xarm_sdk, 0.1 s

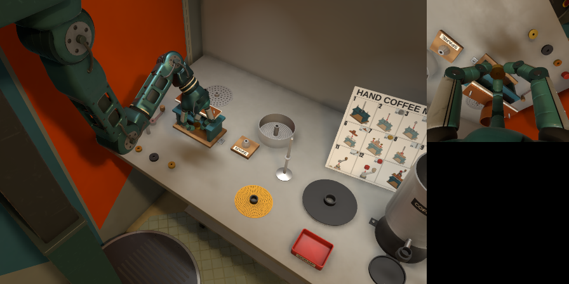R 412 0 917, 1 0 -100, -34 94 -1, 22, tips 0 -20 152, 17 10 152, -16 9 152. Base. Camera -157 -611 1774, 48 45 -75, 67 -74 -2
arm.set_servo_cartesian([412.1, 0.1, 917.5, -179.7, 0.4, -159.9])
arm.set_gripper_position(125)
arm.move_thumb(0.0, -19.8, 151.8)
arm.move_index(17.0, 9.8, 151.8)
arm.move_middle(-15.7, 9.1, 152.1)
base.move(0.0, 0.0, 0.0)

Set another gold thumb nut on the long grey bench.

arm.set_servo_cartesian([372.9, -12.5, 890.4, -180.2, -0.1, -161.9])
arm.set_gripper_position(39)
arm.move_thumb(0.0, -12.9, 149.6)
arm.move_index(9.0, 4.8, 147.8)
arm.move_middle(-7.6, 3.0, 148.0)
base.move(-0.1, 0.0, 0.0)
